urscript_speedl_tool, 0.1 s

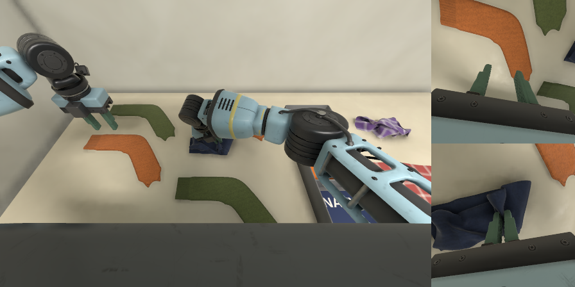R 10 507 387, 36 92 18, 93 -37 4, 7. L -343 362 334, 0 100 1, 100 0 1, 43. Base. Head 0 54. Camera 1347, 0 81 59, 100 0 0

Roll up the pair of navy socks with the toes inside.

speedl(in_tool([0.000, -0.012, -0.003, 0.00, 0.00, 0.00]), a=5) # right
rq_move(241) # right
speedl(in_tool([0.000, 0.000, 0.000, 0.00, 0.00, 0.00]), a=5) # left
rq_move(155) # left
set_base([0.000, 0.000, 0.00])
set_head([0.00, 0.00])
